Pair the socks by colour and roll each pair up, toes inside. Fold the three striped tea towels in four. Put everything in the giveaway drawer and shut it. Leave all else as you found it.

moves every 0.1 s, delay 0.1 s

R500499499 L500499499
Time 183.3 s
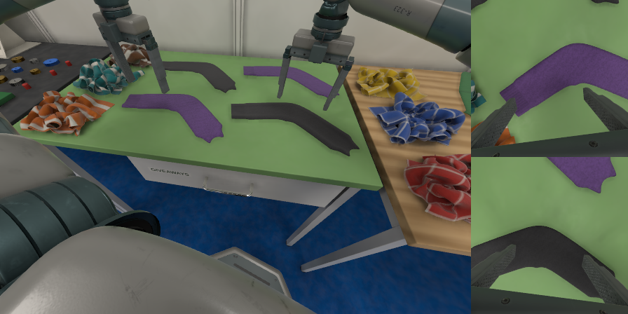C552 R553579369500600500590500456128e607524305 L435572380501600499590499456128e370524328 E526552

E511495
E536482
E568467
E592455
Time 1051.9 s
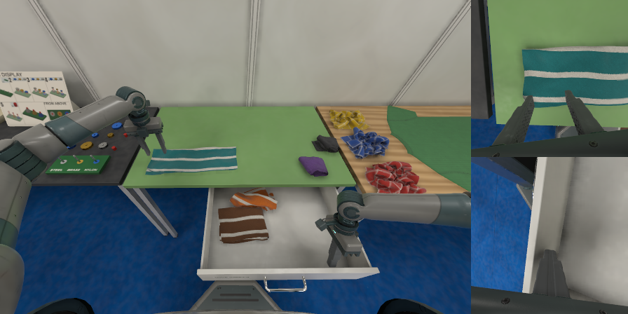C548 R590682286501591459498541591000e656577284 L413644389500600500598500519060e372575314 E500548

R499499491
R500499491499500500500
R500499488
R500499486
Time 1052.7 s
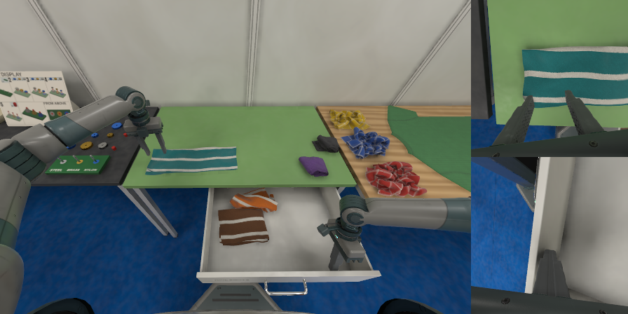C548 R590681282501592460499540592000e657576282 L413644388500600500598500519060e372575313 E500548

R500499483
R500499483
R500499482
R500499482496500500500
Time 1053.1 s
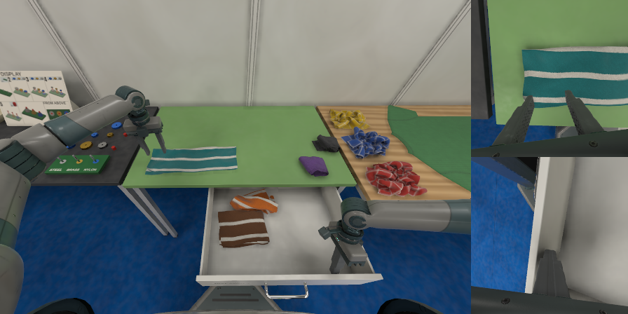C548 R590681280501592460499540592000e658576281 L413644388500600499598500519060e372575313 E500548

R500499482
R500499483
R500499483
R500499483
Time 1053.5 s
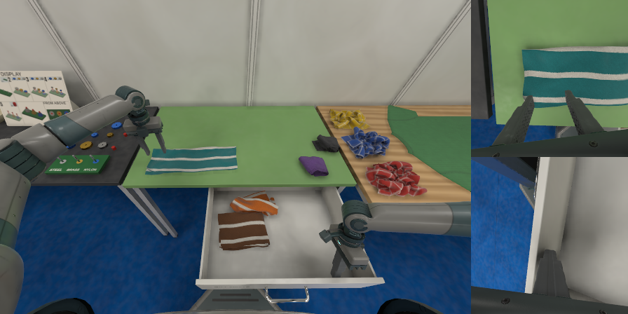C548 R590681277501591459499541591000e658576280 L413644388500600499598500519060e372575313 E500548

R500499482
R500499482
R500499482496500500500
R500499481
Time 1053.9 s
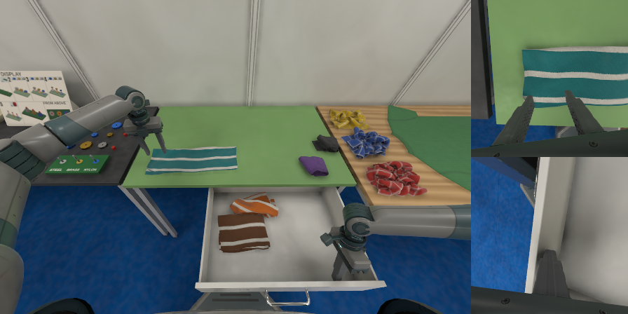C548 R590681275501592460499540592000e659576279 L413644388500600499598500519060e372575313 E500548

R499499479
R499499477
R500499498500500500500
hold
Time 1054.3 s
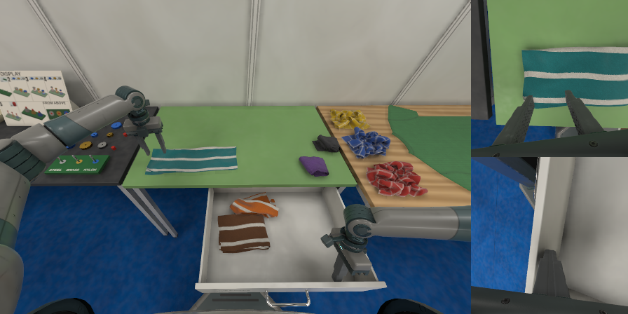C548 R590681275501592461499539592000e659576277 L413644388500600499598500519060e372575312 E500548

hold
hold
R500499497
hold
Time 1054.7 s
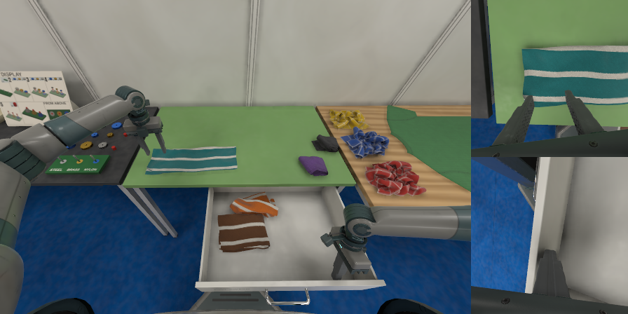C548 R590681276501592461499539592000e659576279 L413644389500600500598500519060e372575314 E500548

R500497497 L500499499500502500500
R500492500 L501499499500507500500
R500486503 L502498500500512500503
R500481506 L503499501500516500500
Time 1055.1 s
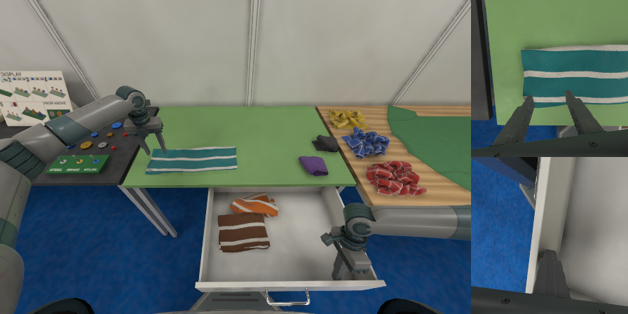C548 R590680276501592460499540592000e659576279 L413644389500600499599500515060e372575314 E500548

R500480508 L503499501500518500500
R500480510 L504499501500519500500
R499480510 L504499501500519500500
R499481511 L504498501501519500500
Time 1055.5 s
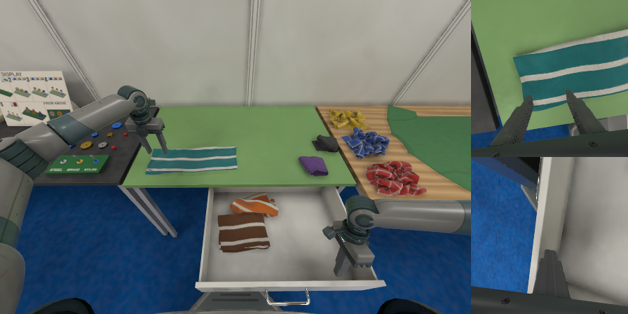C548 R590673280501592460499540592000e660573279 L414644390500600499600500493063e373575315 E500548

R500481511 L505498501501519500500
R500482512 L505498501500519500503
R500482514501501500510 L506499501500519500500
R499483515502504499507 L506499501500520500500
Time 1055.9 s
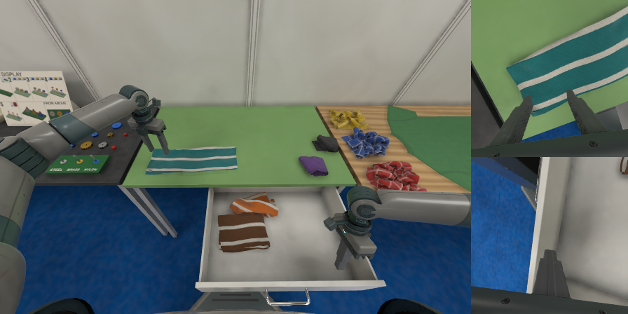C548 R590668283501592460499540592000e660571279 L416644390500600500597500475066e374575315 E500548

R497484517505507498504 L507499501500522500500
R495484518506509498500 L508498502500523500500
R494485518507510498503 L508498502500524500500
R492485520507511498500 L509498502500523500503
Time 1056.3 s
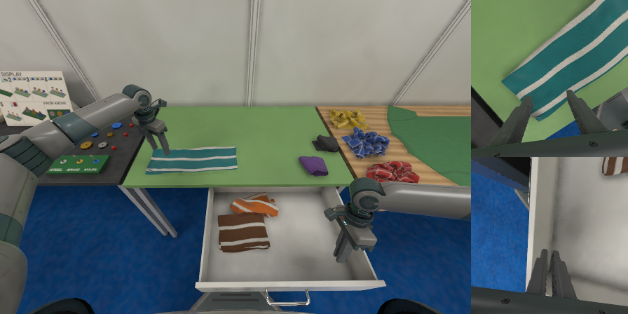C548 R589663289500593464506536593012e661569279 L418644391500600500588500452066e375574317 E500548

R491485522507511498504 L509499502500523500500
R489485523507511498500e497493510 L510499502500523500500e507496506
R487485524507511498504 L511499502500524500500
R485485526507511498500 L512499502500524500500
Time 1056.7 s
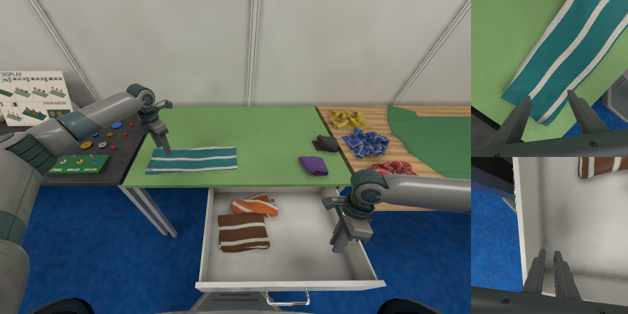C548 R585658297498596473520527594020e660566281 L421643392500600500570500429069e378573319 E500548

R484486527507511498504 L513499502500524500500
R483486528507511498500 L513498502500523500503
R482486529507511498504 L513498502501523500500
R481486530507511498500 L514498502501523500500
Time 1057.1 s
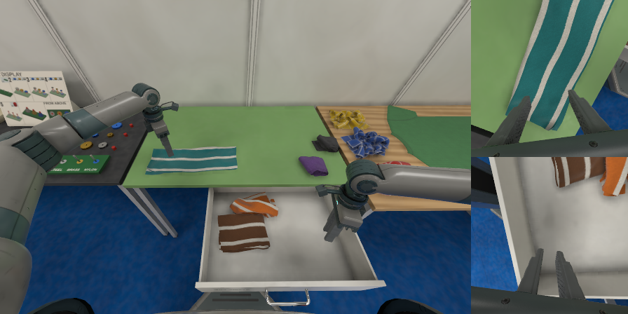C548 R580654306497598480532519593028e658565286 L425643393500600500550500413072e380573321 E500548

R479486532507510498504 L515499502500524500500
R478487533507511498500 L516499502500524500500
R477487534507511498504 L516499503500524500500
R477488534507511498500 L516498503500523500503
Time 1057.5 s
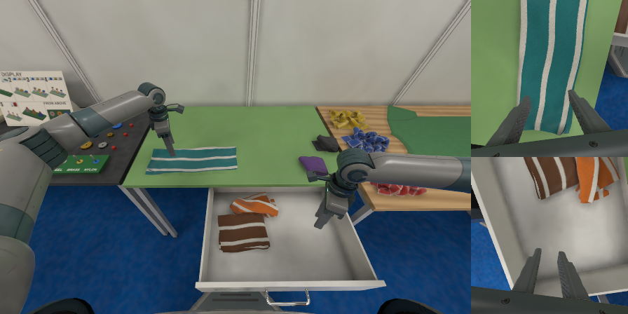C548 R574650315497599487542513590036e654565292 L430643394500600500528500404072e382573322 E500548

R476488536508511498504e479498531 L517498503500523500500
R475488536508510498500e476496533 L518498502500523500500
R476489534507509498500 L516498502500521500500
R483492523505507499500 L511499501500515500500
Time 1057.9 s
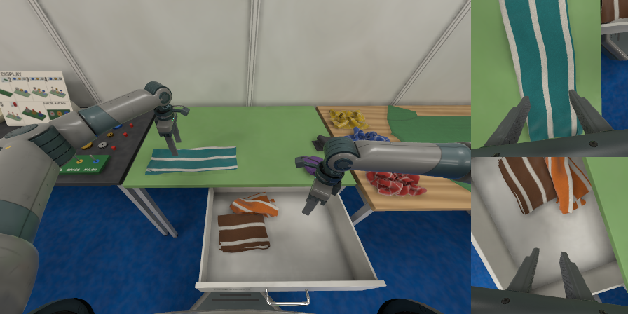C548 R566646328499600496553504585040e646564304 L436643395500600500500500400075e387572325 E500548

L506499501
R497498503 L502499499
hold
hold
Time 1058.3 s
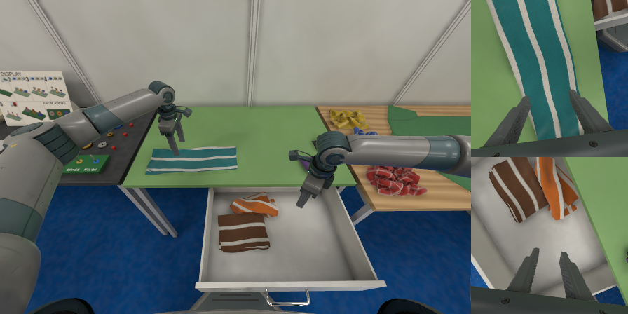C548 R564645331499600499556502583040e644564307 L438643395500600500493500400075e388572326 E500548

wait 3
L499499499
L498499499
hold
hold
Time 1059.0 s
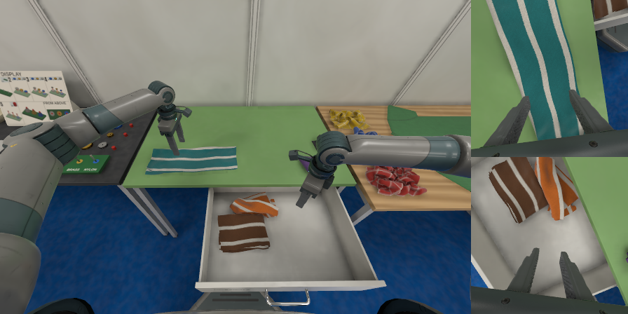C548 R564645331499600499556502583040e644564307 L437643396500600500493500400075e388572326 E500548

hold
R493499506500504500506 L504499500500507500500
R486499513500508500511 L508500502500513500503
R479499518500512499500 L512500503500519500500e512496508
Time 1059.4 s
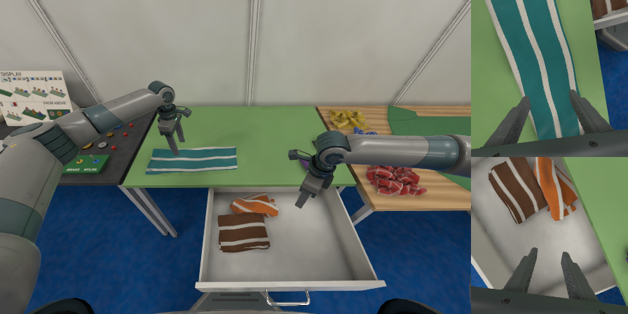C548 R562645333499600499559502581051e643564308 L438643396500600500487500401075e388572327 E500548

R476499520500513499506 L513501504500521500500
R474499520500513499500 L515500504501521500500
R472499519501513500505 L515500503501521500505
R471499518501514500500 L516501502501522500500
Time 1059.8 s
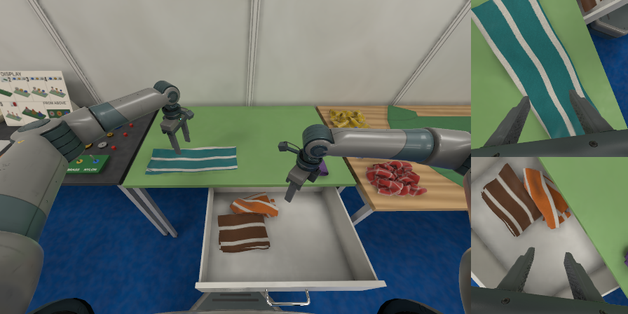C548 R554645339500600499570501572062e635566316 L443643397500600500465500406080e392571328 E500548

R470499518501514500506 L517501502500522500500
R468499519500514500500 L519502502500522500500
R467499519500514500506 L519502502500521500500
R466499518500514500500 L519502502500521500500
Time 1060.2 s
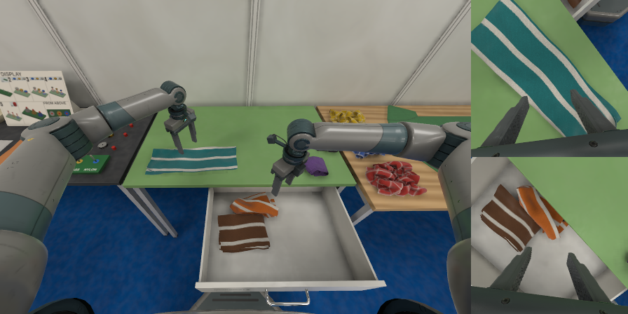C548 R546645344500600499579501561074e628567321 L447644398500600500446500416080e395572330 E500548

R465499518501513500505 L520502501500521500504
R464498517501513500500e464502522 L520502501500522500500
R463498517501513500506 L521502500501522500500
R462498517501514500500 L521503500501522500500
